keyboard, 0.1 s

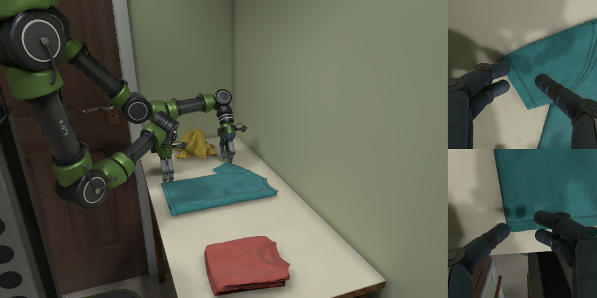R -227 604 1155, 0 100 1, 32 1 -95, 27, tips 0 -23 145, 12 21 146, -12 21 146. L 6 604 1314, 0 100 0, 32 0 -95, 28, tips 0 23 145, 12 -22 146, -12 -22 147. Base. Camera 649, -1 40 92, 100 2 0

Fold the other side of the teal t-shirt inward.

R> f3 L> f4 x1
